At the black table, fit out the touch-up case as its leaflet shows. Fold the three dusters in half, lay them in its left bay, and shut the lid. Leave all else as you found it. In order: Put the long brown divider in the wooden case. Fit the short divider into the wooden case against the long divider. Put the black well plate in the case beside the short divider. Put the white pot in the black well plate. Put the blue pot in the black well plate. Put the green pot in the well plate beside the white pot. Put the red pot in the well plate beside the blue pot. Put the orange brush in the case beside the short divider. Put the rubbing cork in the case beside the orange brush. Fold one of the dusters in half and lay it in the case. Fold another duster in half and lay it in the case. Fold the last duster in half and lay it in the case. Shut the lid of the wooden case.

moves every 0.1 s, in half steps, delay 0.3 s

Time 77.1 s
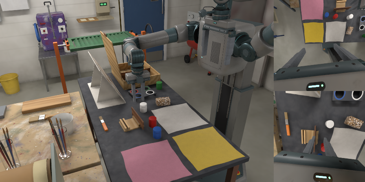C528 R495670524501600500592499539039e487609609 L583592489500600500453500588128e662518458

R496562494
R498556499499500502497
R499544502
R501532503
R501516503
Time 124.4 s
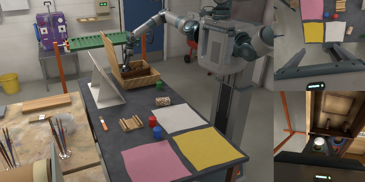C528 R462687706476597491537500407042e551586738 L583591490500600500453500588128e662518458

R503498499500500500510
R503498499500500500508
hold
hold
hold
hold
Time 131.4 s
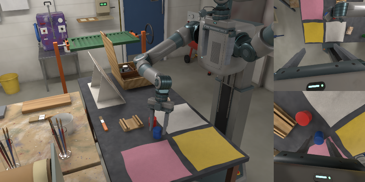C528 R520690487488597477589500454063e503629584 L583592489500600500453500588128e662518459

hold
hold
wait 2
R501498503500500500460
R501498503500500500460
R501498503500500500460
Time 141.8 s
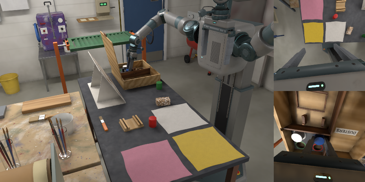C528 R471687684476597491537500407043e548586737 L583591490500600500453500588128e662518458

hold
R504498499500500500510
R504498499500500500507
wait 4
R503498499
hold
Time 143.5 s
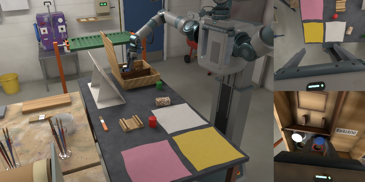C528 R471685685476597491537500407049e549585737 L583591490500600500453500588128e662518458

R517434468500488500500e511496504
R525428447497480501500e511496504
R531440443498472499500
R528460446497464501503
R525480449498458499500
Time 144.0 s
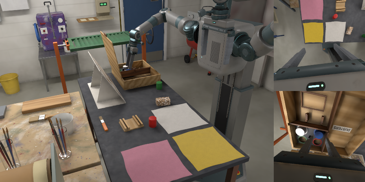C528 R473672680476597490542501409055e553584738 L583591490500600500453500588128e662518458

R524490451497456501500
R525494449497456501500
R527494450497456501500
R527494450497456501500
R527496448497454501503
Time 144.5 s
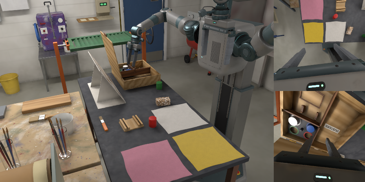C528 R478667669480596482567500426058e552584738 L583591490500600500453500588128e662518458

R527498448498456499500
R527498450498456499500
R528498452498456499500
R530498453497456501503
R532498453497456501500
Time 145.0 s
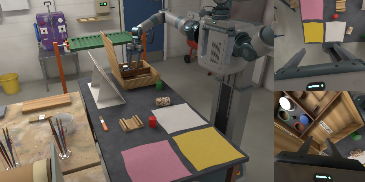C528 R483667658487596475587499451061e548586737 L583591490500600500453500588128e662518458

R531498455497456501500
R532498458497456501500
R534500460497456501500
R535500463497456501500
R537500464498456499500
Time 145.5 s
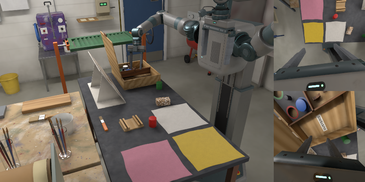C528 R489667649495595471598500482064e544588735 L583591490500600500453500588128e662518458

R539502462496456499500
R543502463496456499500
R547504465495456496500
R548504467495456496500
R549504472495456496500
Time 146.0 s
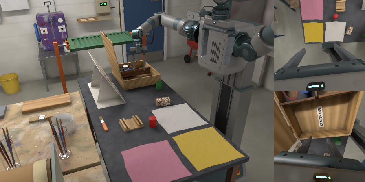C528 R497668641505595469599500515064e539591733 L583591490500600500453500588128e662518458

R550504474495456496500
R552506477495456496500
R553506477495456496500
R553508479494456498500
R553506479494456498500
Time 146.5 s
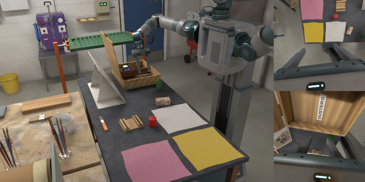C528 R508669634519593469587498549064e534594730 L583591490500600500453500588128e662518458

R552508481495456496500
R552508481495456496500
R551510485495456496500
R551516485495458496500
R555534484497470497500
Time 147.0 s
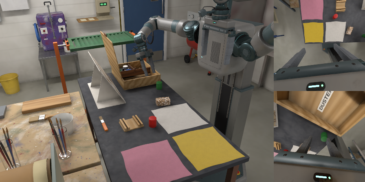C528 R518671631529592473569499572064e529598727 L583591490500600500453500588128e662518458

R562550484
R557558487
R545554491
R525550493
R513544498499500502497
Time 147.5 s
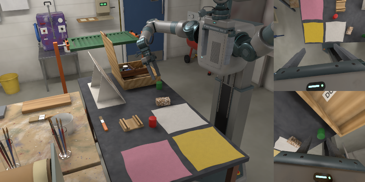C528 R529679627536591478553500585064e525603724 L583591490500600500453500588128e662518458

R504538499e492506493
R502528501e494504494
R500516500
hold
hold
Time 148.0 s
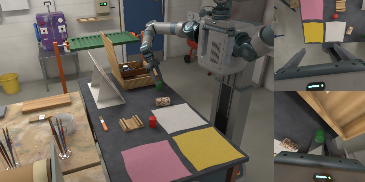C528 R533689627536591477553500585061e524605722 L583591490500600500453500588128e662518458

hold
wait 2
R503498499500500500460
R504498499500500500460
R504498499500500500460
R502498501500500500490
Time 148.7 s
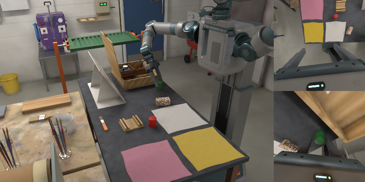C528 R532690627536591477553500585056e524606722 L583591490500600500453500588128e662518458

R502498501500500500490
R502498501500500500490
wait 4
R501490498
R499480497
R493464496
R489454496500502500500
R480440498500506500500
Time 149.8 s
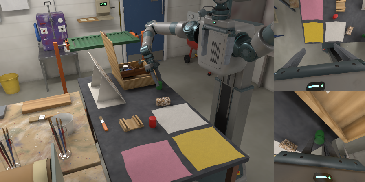C528 R532689627536591477553500585042e524606722 L583591490500600500453500588128e662518458

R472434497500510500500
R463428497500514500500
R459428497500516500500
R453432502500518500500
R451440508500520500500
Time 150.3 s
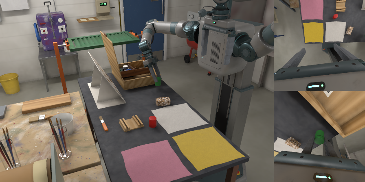C528 R527677626534591476557500582043e525602723 L583591490500600500453500588128e662518458

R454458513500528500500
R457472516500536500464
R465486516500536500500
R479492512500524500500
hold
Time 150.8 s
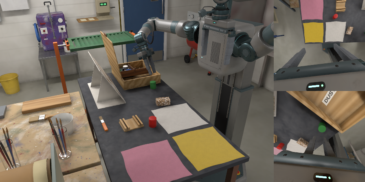C528 R518666627531591471569500573033e528598726 L583591490500600500453500588128e662518458

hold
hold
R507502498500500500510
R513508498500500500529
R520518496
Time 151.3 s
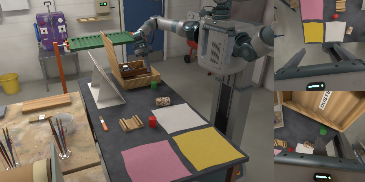C528 R514665629527591467578500563000e531596728 L583591490500600500453500588128e662518458

R527526496500500500523
R532532493
R532536493500500500514
R532538493
R525540495
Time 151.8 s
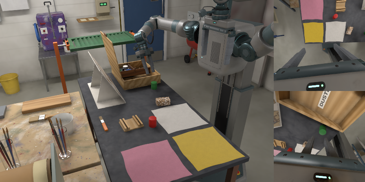C528 R517668628527591467578500563052e531596728 L583591490500600500453500588128e662518458

R518544497
R511544499
R506536500
R504526499
R503512499499500502500
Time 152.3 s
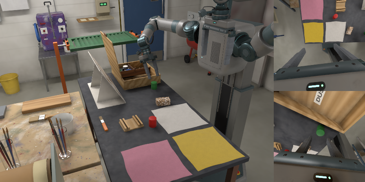C528 R522677627527591467578500563066e531598728 L583591490500600500453500588128e662518458

hold
hold
hold
R502504501
R502510501500500500497
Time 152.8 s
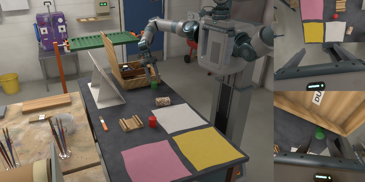C528 R523682627526591467578500563066e530599727 L583591490500600500453500588128e662518458

R502520501
R503528499
R503532499
R503532499
R502526501
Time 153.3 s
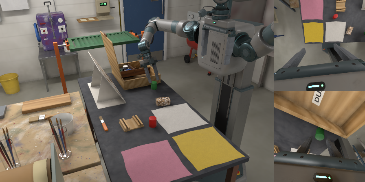C528 R522685627527591467578500563063e530600727 L583591490500600500453500588128e662518458

R502520501
hold
hold
hold
hold
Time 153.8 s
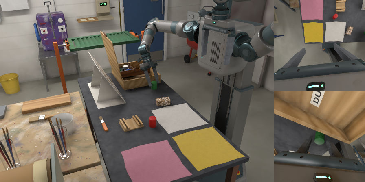C528 R523690627527591467578500563063e529602726 L583591490500600500453500588128e662518458

R503498499500500500460
R503498499500500500460
R503498499500500500460
R502498501500500500490
R502498501500500500490
R502498501500500500490
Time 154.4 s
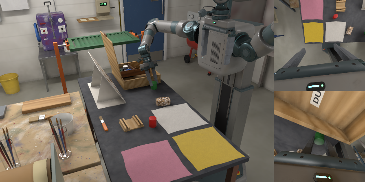C528 R523690627527591467578500563043e528602726 L583591490500600500453500588128e662518458

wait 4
R501492498
R501484498
R499474497
R499468497
R497464497
R495462496
R493460496500504500500
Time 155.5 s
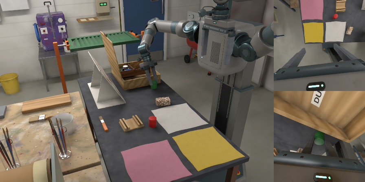C528 R522687627527591467578500563043e529601726 L583591490500600500453500588128e662518458

R490456493500506500500
R488452492500508500500
R486450491500510500500
R484450491500510500500
R483452493500512500500
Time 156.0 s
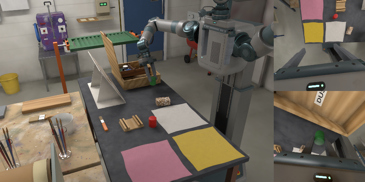C528 R520679626526591466580500560043e529599727 L583591490500600500453500588128e662518458

R480456496500512500500
R479462502500514500500
R474470509500520500500
R470478514499528502500
R463486524499536502500
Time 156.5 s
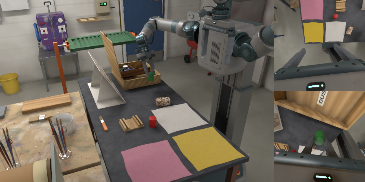C528 R515669625522591464585500552043e530597727 L583591490500600500453500588128e662518458

R457490530499542502500
R452494537500544500500
R450496539500544500500
R450496539500544500500
R450496539499544502500
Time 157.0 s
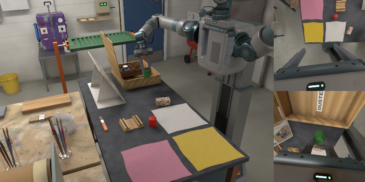C528 R507666630513591460595500530043e537592732 L583591490500600500453500588128e662518458

R451496541500544500500e532486517
R453496542500544500500
R451496543500544500500
R452496545501546503500
R454496544501546503500
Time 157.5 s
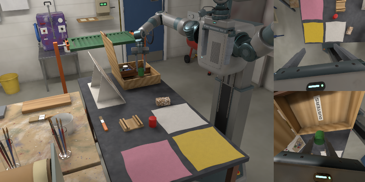C528 R495666639498590457600500494043e544588735 L583591490500600500453500588128e662518458

R453496548501544503500
R449496555500544500500
R441496565500544500500
R438496577500544500500
R436496582499544502500
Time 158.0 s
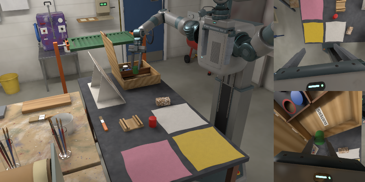C528 R485666648485591461594500465043e549585737 L583591490500600500453500588128e662518458

R437496587499544502500
R436496589501546503500e515498505
R437496591502546501500
R437496591502546501500
R438496594500544500500
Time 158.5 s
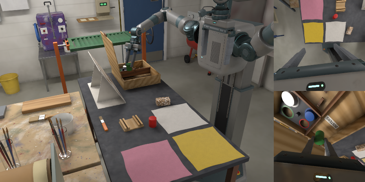C528 R471666666473590467577500436043e554582739 L583591490500600500453500588128e662518458

R439496592499544502500
R442496591501544503500
R445498585501542503500
R452502571502534501500
R459508556502524501500
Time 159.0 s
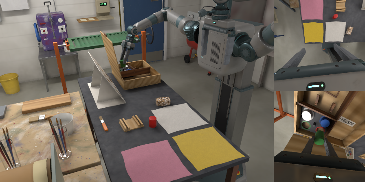C528 R457666685464590477552499415043e554582739 L583591490500600500453500588128e662518458

R466518540
R471526531
R479532520499502502500
R488532513
R494532504
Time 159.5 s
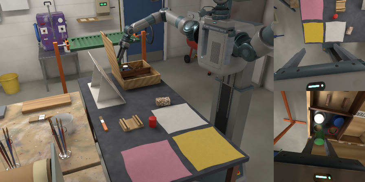C528 R447670698461591484537500407043e551584737 L583591490500600500453500588128e662518458

R499528502
R502528501
R504530499
R503528499
R503522499
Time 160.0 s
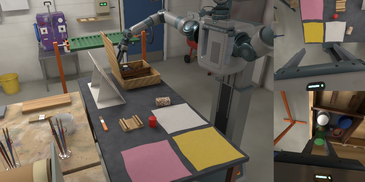C528 R446677699460590484537500407043e548586737 L583591490500600500453500588128e662518458

R503512499
hold
hold
hold
R504498499
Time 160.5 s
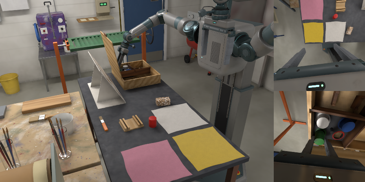C528 R446681699460590484537500407043e546587736 L583591490500600500453500588128e662518458

hold
R506498500
hold
hold
R505496497
hold
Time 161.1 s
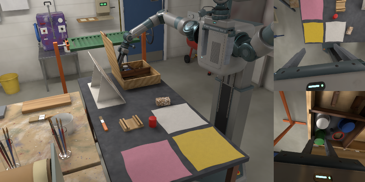C528 R446681699460590484537500407043e547587736 L583591490500600500453500588128e662518458

hold
hold
R502500501
hold
R503504499
R503504499
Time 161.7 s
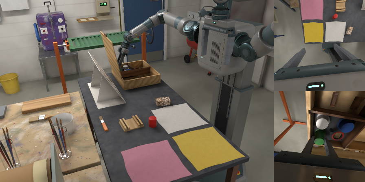C528 R446681699460590484537500407043e547586736 L583591490500600500453500588128e662518458

R503506499
R503504499
R503502499
hold
hold
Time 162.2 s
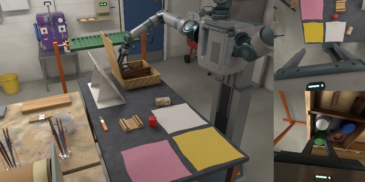C528 R446683699460590484537500407043e546587736 L583591490500600500453500588128e662518458

hold
R502502501
R502508501
R503514499
R503516499
R503516499
R503512499
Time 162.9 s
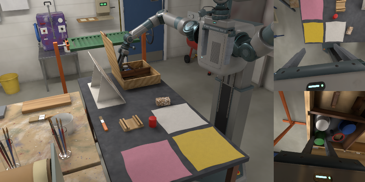C528 R446685699460590484537500407043e546587736 L583591490500600500453500588128e662518458

R503508499
hold
hold
hold
R503498499
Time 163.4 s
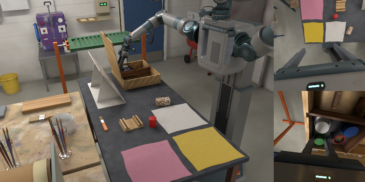C528 R446688699460590484537500407043e545588735 L583591490500600500453500588128e662518458

R503498499501500498510
R503498499500500500505
R503498499500500500500
hold
hold
hold
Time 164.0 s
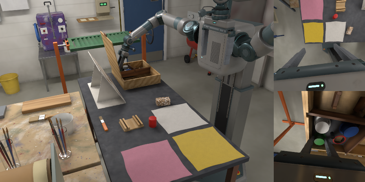C528 R446688699460590484537500407048e544588735 L583591490500600500453500588128e662518458

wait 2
R503488499
R503478499
R503462499
R503450499e515498507
R502442501
R504440499500500500503
R513444494
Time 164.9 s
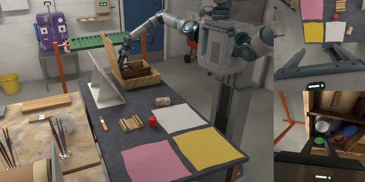C528 R446684699460590484537500407048e546587736 L583591490500600500453500588128e662518458

R523446482501498496504
R541446465502496494500
R559448447504492493500
R570458426504490493500
R575470411504488493504
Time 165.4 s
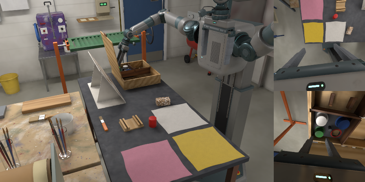C528 R448673697461591484537500407055e550585738 L583591490500600500453500588128e662518458

R572484399502486492500
R568492392502486492500
R565498389502486494500
R564500386502486494500
R563500388502484494500
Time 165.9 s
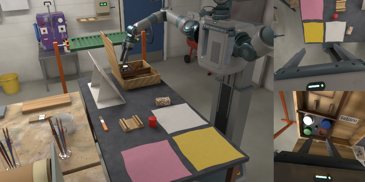C528 R464666678468593484545501411059e552583738 L583591490500600500453500588128e662518458

R566500387502484494503
R565500389502484494500
R565500389502486494503
R563500388504486495500
R561500387504486495500
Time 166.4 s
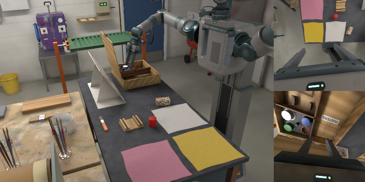C528 R476666657472595483554501416062e543588734 L583591490500600500453500588128e662518458

R558500384503484497500
R556500384501484496503e403560429
R552500382501484496500e399562415
R550502384502486494500e396558399
R547502381501488496500e397562389
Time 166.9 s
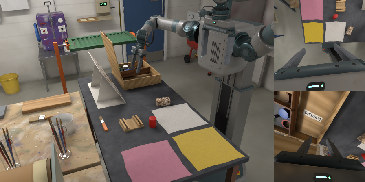C528 R490667630478596483564501423066e525600724 L583591490500600500453500588128e662518458

R541504379501488498500
R537502377500488500500
R533502376500488500500
R531504378500490500500
R527504376500490500500
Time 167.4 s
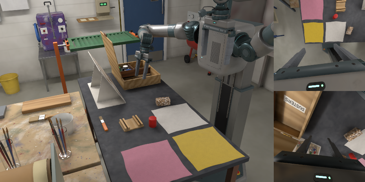C528 R498668607481597482570500429066e504613700 L583591490500600500453500588128e662518458

R525504376500490500500e445532356
R523504375500490500500e455526359
R523504375500490500500e463518360
R523504377497490501500e474518364
R523504377497490501500e484520367
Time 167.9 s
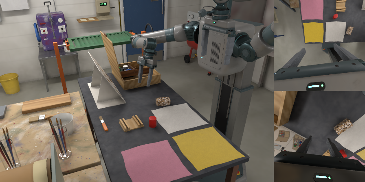C528 R504669580483597481575500434066e490621669 L583591489500600500453500588128e662518458

R523504377497490501500e491518369
R523504377500490500500e495510370
R523504377500490500500e500506374
R523504377497488501500
R523504377497488501500
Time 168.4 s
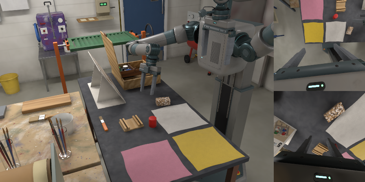C528 R508670554485597480580500440066e486625640 L583591489500600500453500588128e662518458

R522506379497490501500
R521510381498490499500
R517530394497492501500
R513550414497494501500
R507566446497496501500
